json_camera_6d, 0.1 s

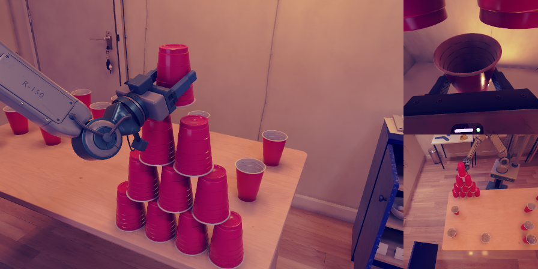R -56 -129 677, 57 -62 54, -80 -28 53, 73. Base. Camera 620, 3 -90 -43
{"arm": {"position": [-0.056, -0.129, 0.677], "rotation": [0.180, 0.734, 0.655, -0.801, -0.277, 0.531], "gripper": 0.073}, "base": [0.000, 0.000, 0.000]}

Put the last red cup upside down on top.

{"arm": {"position": [-0.055, -0.126, 0.677], "rotation": [0.180, 0.734, 0.655, -0.803, -0.274, 0.529], "gripper": 0.072}, "base": [0.000, 0.000, 0.000]}
